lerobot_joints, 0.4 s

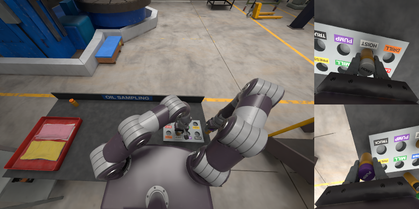R joints 35 30 35 105 -2 10 -34, 323 -376 123, 0 -1 -100, -1 100 -1, 38. L joints -53 55 20 82 0 23 55, 318 -158 71, 0 0 -100, -3 100 0, 38. Torso joints 810. Base. Camera 14 0 875, 57 3 -82, 5 -100 0
{"right_j1.pos": 35.1, "right_j2.pos": 30.0, "right_j3.pos": 34.7, "right_j4.pos": 105.1, "right_j5.pos": -1.6, "right_j6.pos": 9.9, "right_j7.pos": -34.3, "right_grip.pos": 40, "left_j1.pos": -53.4, "left_j2.pos": 55.2, "left_j3.pos": 20.1, "left_j4.pos": 81.7, "left_j5.pos": -0.2, "left_j6.pos": 23.0, "left_j7.pos": 55.2, "left_grip.pos": 40, "t1.pos": 810.4, "forward.pos": 0.0, "left.pos": 0.0, "turn_left.pos": 0.0}

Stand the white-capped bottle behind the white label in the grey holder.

{"right_j1.pos": 35.1, "right_j2.pos": 30.0, "right_j3.pos": 34.7, "right_j4.pos": 105.1, "right_j5.pos": -1.6, "right_j6.pos": 9.9, "right_j7.pos": -34.3, "right_grip.pos": 36, "left_j1.pos": -53.4, "left_j2.pos": 56.5, "left_j3.pos": 20.4, "left_j4.pos": 80.9, "left_j5.pos": -0.2, "left_j6.pos": 22.2, "left_j7.pos": 55.1, "left_grip.pos": 36, "t1.pos": 810.5, "forward.pos": -0.1, "left.pos": 0.0, "turn_left.pos": 0.0}
